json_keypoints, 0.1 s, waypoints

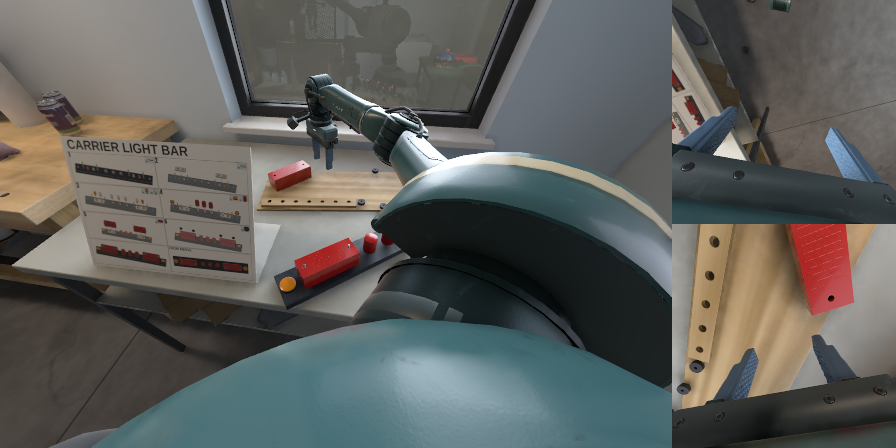R 527 -559 90, 0 1 -100, 95 -31 0, 67. L 480 230 287, 0 0 -100, 0 100 0, 110. Base. Head -52 46. Camera 77 -65 473, 43 -54 -72, -78 -62 0
{"right": {"points": [526.6, -559.9, 209.5, 485.1, -545.6, 89.6, 568.2, -572.9, 89.4]}, "left": {"points": [480.2, 229.6, 406.5, 480.4, 294.8, 286.6, 480.4, 164.8, 286.4]}, "base": [0.0, 0.0, 0.000], "head": [-0.900, 0.800]}

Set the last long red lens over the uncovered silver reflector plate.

{"right": {"points": [528.5, -557.4, 209.3, 487.0, -543.6, 89.3, 569.9, -571.6, 89.3]}, "left": {"points": [482.5, 231.6, 404.9, 482.4, 296.5, 284.8, 482.4, 166.5, 284.9]}, "base": [43.2, 23.6, 0.088], "head": [-0.892, 0.799]}
